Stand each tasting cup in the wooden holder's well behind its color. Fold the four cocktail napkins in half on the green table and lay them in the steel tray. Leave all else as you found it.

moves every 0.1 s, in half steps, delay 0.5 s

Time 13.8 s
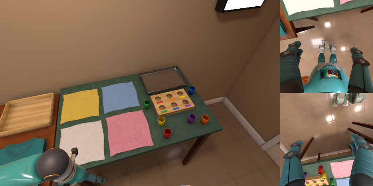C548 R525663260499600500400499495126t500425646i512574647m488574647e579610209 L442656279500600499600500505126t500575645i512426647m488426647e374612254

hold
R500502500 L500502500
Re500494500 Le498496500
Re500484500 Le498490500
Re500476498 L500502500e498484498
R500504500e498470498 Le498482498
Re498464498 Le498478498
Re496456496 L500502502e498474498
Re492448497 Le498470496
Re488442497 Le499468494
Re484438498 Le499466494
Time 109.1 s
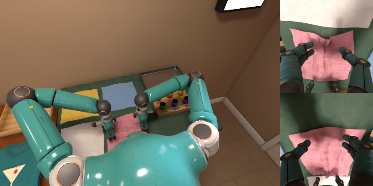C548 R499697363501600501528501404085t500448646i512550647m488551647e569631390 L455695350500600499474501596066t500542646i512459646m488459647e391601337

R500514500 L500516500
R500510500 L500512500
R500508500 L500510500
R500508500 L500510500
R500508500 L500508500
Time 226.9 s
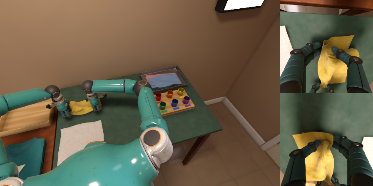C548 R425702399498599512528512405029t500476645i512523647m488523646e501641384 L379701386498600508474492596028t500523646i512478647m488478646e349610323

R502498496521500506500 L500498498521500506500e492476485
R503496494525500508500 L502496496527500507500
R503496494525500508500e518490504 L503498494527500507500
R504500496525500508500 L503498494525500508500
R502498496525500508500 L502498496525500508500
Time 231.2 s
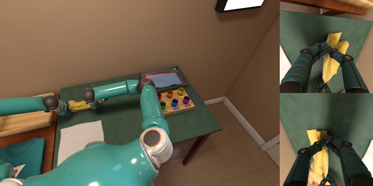C548 R425697400490591541526542413000t500491647i512504648m488506648e506638384 L379696388489591540477459588000t500507647i512494648m488494647e345602316

R497468528494500499500 L495468527494500499500
R497466530494500497500 L495468529494500499500e517492514
R497466530494500497500 L495468529494500499500e517490512
R499464530494500499500 L495466529494500499500
R499464530494500499500 L497466528494500499500
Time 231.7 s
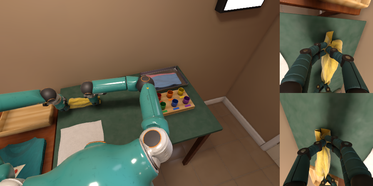C548 R423690406490592539526540412000t500491647i512504648m488506648e505634385 L377689393490592538477461589000t500507647i512494648m488494647e346600316

R499466532494500499500 L499466530494500499500
R501468532494500499500 L499468530494500499500
R505470532496500498500 L501470530494500499500
R507468531498500498500 L505470532
R507470533498500498500 L507472531498498500500
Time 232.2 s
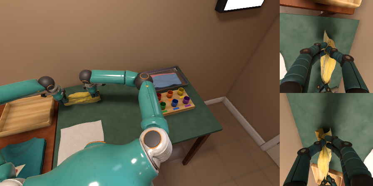C548 R423681414492594533527533410000t500491647i512504648m488506648e503629385 L376680401492594532476467591000t500507647i512494648m488494647e350598319

R509474531 L507474529496498500500
R508480525498500500500 L506480524
R506486518 L504488516
R503492508
L500498500500500500500
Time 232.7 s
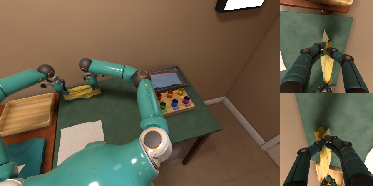C548 R424672422493596528527529408000t500491647i512504648m488506648e500625384 L377672409493596528476471593000t500507647i512494648m488493647e355599324

hold
hold
hold
L498500500
hold
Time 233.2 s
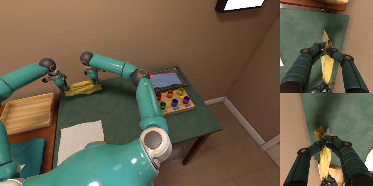C548 R426668427493596527527527408000t500491647i512504648m488506648e499623384 L379668413493596526475473593000t500507647i512494648m488493647e361600328

hold
hold
hold
hold
hold
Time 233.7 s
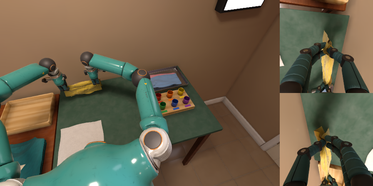C548 R426668427493596527527528408000t500491647i512504648m488506648e499622384 L379668413493596526475473593000t500507647i512494648m488493647e361600328

R508496499496498498500 L508496495496498498500
R514492497492496497500 L517492488492496497500
R524488494487494495500 L528486481487494495500
R531484491483492492500 L538486476483490494500
R535482491481490492500 L542484474481490494500
R535482489481488492500 L541482472481490494500
R533482489481488492500 L539482472481490494500
R529484491483492494500 L536484474483490494500
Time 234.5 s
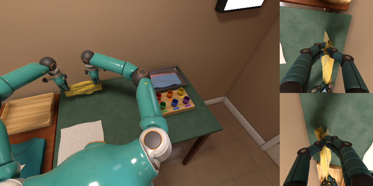C548 R427667426494597523530523407000t500491647i512504648m488506648e499622384 L381667411494597522473477594000t500507647i512494648m488493647e361600328

R522490494487494495500 L526490481485492495500
R514494497492496497500 L517494488490496497500
L510498495496498498500
hold
hold
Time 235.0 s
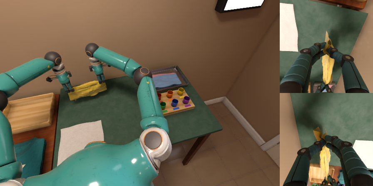C548 R436663422500600505539505408000t500491647i512504648m488506648e501620384 L392662404498600505464495593000t500507647i512494648m488493647e367598331

R500500500
hold
hold
hold
B500499500
B500496499
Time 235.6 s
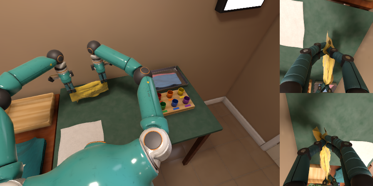C548 R439661422501600500542499409000t500491647i512504648m488506648e501619384 L395661401500600499461501592000t500507647i512494648m488494647e370598332

B500492498
B500489498
B500487498
B500484497
B500481496
B500478495
B500475495
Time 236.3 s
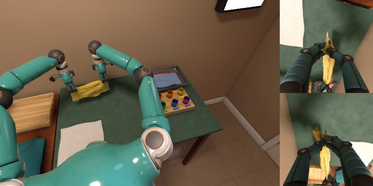C548 R441661422501600500541499409000t500491647i512504648m488506648e503619384 L397661402500600499461501592000t500507647i512494648m488494647e371598333

B500473495
B500471495
B500469494
B500468493
B500466493
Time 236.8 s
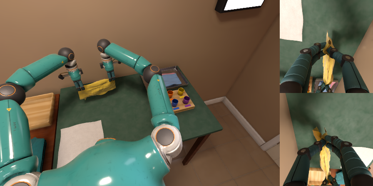C548 R455661427501600500540499408000t500491647i512504648m488506648e516619388 L410661407500600499462501593000t500507647i512494648m488494647e384598338

B500464493
B500463493
B500462492
B500461492
B500460492
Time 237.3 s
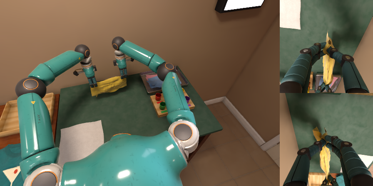C548 R472661432501600500538499407000t500491647i512504648m488506648e531619391 L427661413500600499464501593000t500507647i512494648m488494647e397598344

B500460492
B500460492
B500460492
B499460493
B499461493
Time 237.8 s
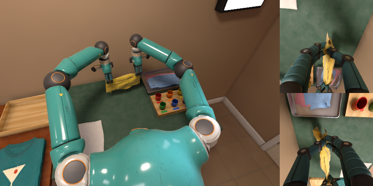C548 R496661438501600500535499406000t500491647i512504648m488506648e553619396 L451661421500600499467501594000t500507647i512494648m488494647e418598353

B500462492
B500463492
L498500500 B500464493
B500466494
B500468494
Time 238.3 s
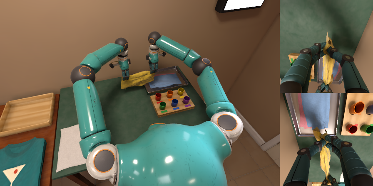C548 R521662444501600500533499405000t500491647i512504648m488506648e577619400 L475661428500600499470501595000t500507647i512495648m488494647e441598361

B500470494
B500471494
B500474494
B500476495
B500479496
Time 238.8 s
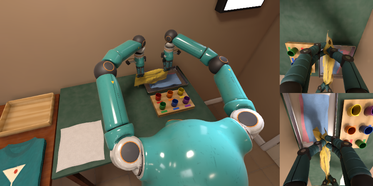C548 R544661449501600500530499405000t500491647i512504648m488506648e599619404 L498661434500600499472501596000t500507647i512495648m488494647e462597368

B500481497
B500484497
B500487497
B500490498
B500493499
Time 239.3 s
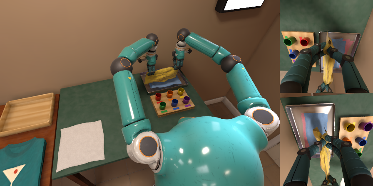C548 R561661452501600500528499404000t500491647i512504648m488506648e616619406 L515661438500600499474501597000t500507647i512495648m488494647e478597373

B500496499
hold
hold
hold
R500508496 L500508498498500500500
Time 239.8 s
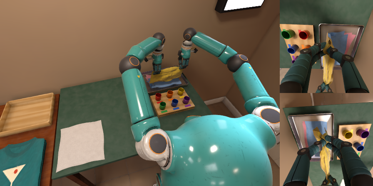C548 R570661454501600500527499404000t500491647i512504648m488506648e625619407 L523661440500600499475501597000t500507647i512495648m488494647e487597376

R501516492498500498500 L500516498
R503524488496500498500 L500522496496500498500
R503526486496500498500 L498524496496498498500
R503526486496500498500 L496526496496498498500
R501526488 L498526498496500500500
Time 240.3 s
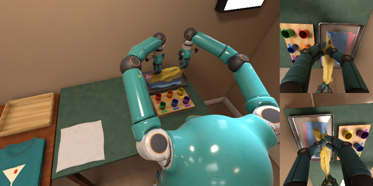C548 R570662454501600500527499404000t500491647i512504648m488506648e626619407 L524661440500600499475501597000t500507647i512495648m488494647e488597376

R501528494496500500500 L498526504496500500500
R502528502 L501524512
R501522512500498500500 L502518518502498502500
R500512522504498500500 L502514520504500502500
R501508528504500500500 L502512522504500502500
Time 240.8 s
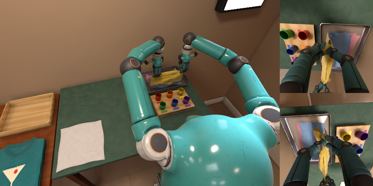C548 R571668450503600496527496404000t500491647i512504648m488506648e628622407 L524667439501600496475504597000t500507647i512495648m488494647e488600377

R501508530504500502500 L502514522504500502500
R501510530504500502500 L502514524506500501500
R501510528504500502500 L500516522506500501500
R499512528506500501500 L498516520506500501500
R497514526506500501500 L498516520506500501500
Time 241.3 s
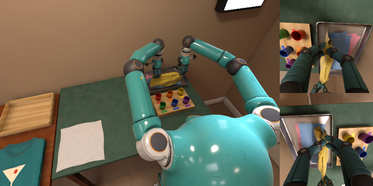C548 R571673453502600497528496404000t500491647i512504648m488506648e628626407 L524672443500600496475504597000t500507647i512495648m488494647e491605379

R496516524506500501500 L498516520506500501500
R496518524506500501500 L496518520506500501500
R496518524508500501500 L496518518506500501500
R494518523508500501500 L496518518506500501500
R494518523508500503500 L496516518506500503500
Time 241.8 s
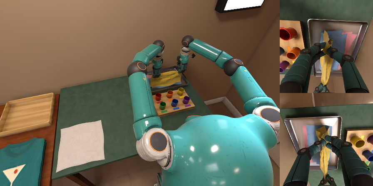C548 R571676461501600500528500404000t500491647i512504648m488506648e624626407 L524676449499600501474499597000t500507647i512495648m488494647e495609381

R496518524506500503500 L496518518506500503500
R496518524506500501500 L498518520508500501500
R496518522506500501500 L498518518506500501500
R496516518506500501500 L495514515504500502500
R497512514506502501500 L497510510504500502500
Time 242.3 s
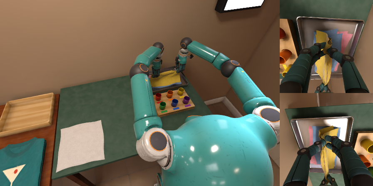C548 R570682468499600507528507404000t500491647i512504648m488506648e620629407 L523682455497600507475492596000t500507647i512495648m488494647e498613383

L499504506
R500502502
hold
hold
R499506506502500502500 L499506506502500500500
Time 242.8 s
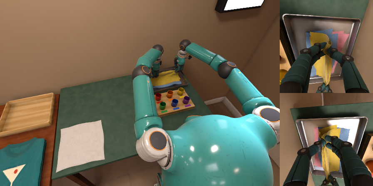C548 R569686473498599512528512405000t500491647i512504648m488506648e617631407 L523685460496599512475488596000t500507647i512495648m488494647e500616383

R497512512504500502500 L497512510504500502500
R496516517506500501500 L495516515506500501500
R494516519506500501500 L494516517506500501500
R494518519506500501500 L494518517506500501500
R494518519508500501500 L494518517506500501500
R494518519508500503500 L494518517506500501500
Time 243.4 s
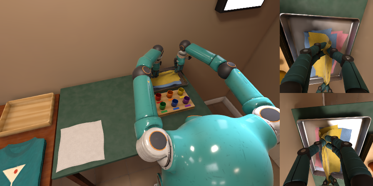C548 R569687474498599514527514405000t500491647i512504648m488506648e617631407 L522686461496599513475486596000t500507647i512495648m488494647e500617383

R494518519506500503500 L496518517508500503500
R496518518506500501500 L496518517508500503500
R494518519506500501500 L494516517506500501500
R494518519506500501500 L493518515506500501500
R494518519506500501500 L493518515506500501500
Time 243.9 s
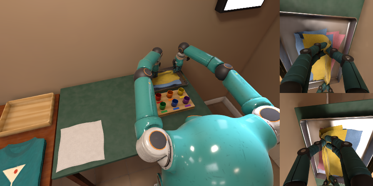C548 R567692479496598519527520406000t500491647i512504648m488506648e614634407 L521691465494598518475481595000t500507647i512495648m488494647e502621384

R496514517506500501500 L495514515504500502500
R495512513 L497510510504500502500
L499506506
R498502502502500500500
hold
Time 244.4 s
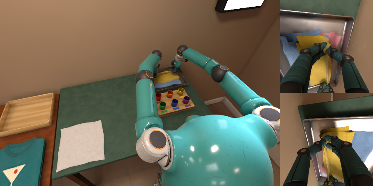C548 R566696484494597525527525407000t500491647i512504648m488506648e609636406 L520695469493597524476474594000t500507647i512494648m488494647e504625385

hold
hold
hold
R500498502502500502500t500508496i500494497m500493497 L498498502502500500500t500491495i500507496m500505497
R499498506t500492500i500511500m500510500 L499498506504500502500t500509499i500490499m500489500
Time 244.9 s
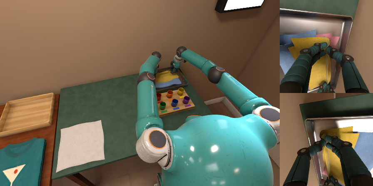C548 R565699486494596528527528408000t500491647i512504648m488505648e605637405 L519698472492596527476472593000t500507647i512494648m488494647e505628385

R499498508504500502500t500475500i500524500m500528500 L499498506504500502500t500524499i500472499m500474500
R495496507504500502500t500472500i500530500m500534499 L499498506504500502500t500529500i500467499m500470500
R499496506504500502500t500476499i500524500 L497496506504500502500t500527499i500474499m500475499
R494496505504500502500i500518499 L499496508504500502500i500486499m500486499
R497498506506500501500 L499496508504500500500
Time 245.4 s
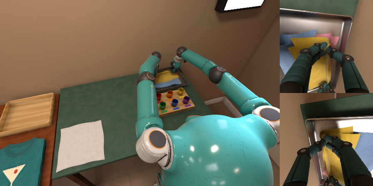C548 R565699487493596529527530408000t500490646i512504648m488506648e606638405 L519698472492596528476471592000t500507647i512494648m488493647e505628385

R497498506 L501498506504500500500
R499496508504500502500 L497498506506500501500
R499494506504500502500m500501500 L499496506
R500490502 L500490502
R502482498 L502482500
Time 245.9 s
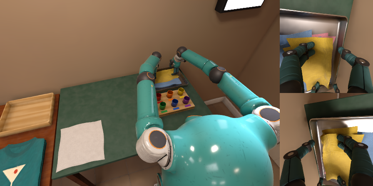C548 R564698489492594533526534410063t500459646i512539647m488540647e607638405 L518697474491594532476466591065t500542645i512460647m488460646e505627385

R502472496 L502472498
R501466492 L501468494
R501466488e525476506 L501468490
R502468484496500498500e520476504 L501468488498500500500
R502472480494500499500 L502472482494500499500
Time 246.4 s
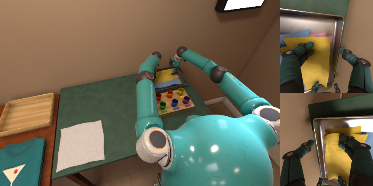C548 R564696490491593535526536411065t500458646i512541647m488541647e608638405 L518695475490593535477464590066t500542645i512459647m488460646e504626385

R501476474492500497500 L502478476490500497500
R503476472490500497500 L501474474490500497500
R503478470490500497500 L501476472490500497500
R503480472490500497500 L501480474490500497500
R501480474492500497500 L502482476492500497500
